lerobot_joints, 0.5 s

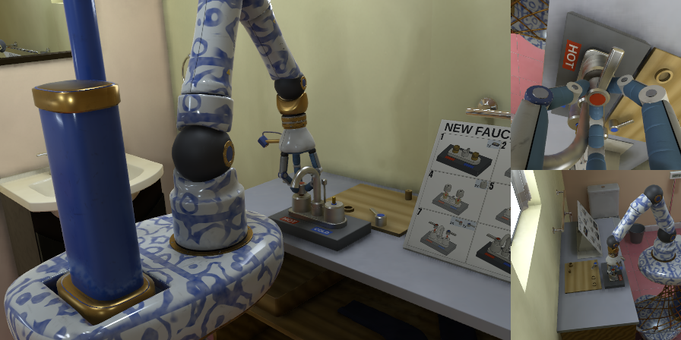R joints -26 19 -11 125 -2 38 28, 407 81 106, 0 -9 -100, 98 -19 1, 19, tips 0 -16 145, 17 9 146, -14 9 145. Torso joints 588. Base. Camera -497 -747 539, 64 70 -30, 72 -69 -7
{"j1.pos": -25.6, "j2.pos": 18.9, "j3.pos": -10.5, "j4.pos": 125.0, "j5.pos": -2.1, "j6.pos": 38.0, "j7.pos": 28.1, "grip.pos": 13, "thumb_x.pos": 0.0, "thumb_y.pos": -15.9, "thumb_z.pos": 145.3, "index_x.pos": 17.3, "index_y.pos": 9.4, "index_z.pos": 145.8, "middle_x.pos": -14.5, "middle_y.pos": 9.1, "middle_z.pos": 144.6, "t1.pos": 587.5, "forward.pos": 0.0, "left.pos": 0.0, "turn_left.pos": 0.0}

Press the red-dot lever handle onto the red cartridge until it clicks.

{"j1.pos": -25.4, "j2.pos": 20.7, "j3.pos": -10.3, "j4.pos": 125.3, "j5.pos": -1.8, "j6.pos": 36.0, "j7.pos": 28.0, "grip.pos": 18, "thumb_x.pos": 1.0, "thumb_y.pos": 15.1, "thumb_z.pos": 124.3, "index_x.pos": -21.7, "index_y.pos": -13.6, "index_z.pos": 108.8, "middle_x.pos": 20.6, "middle_y.pos": -10.9, "middle_z.pos": 116.5, "t1.pos": 587.3, "forward.pos": 0.0, "left.pos": 0.1, "turn_left.pos": 0.0}
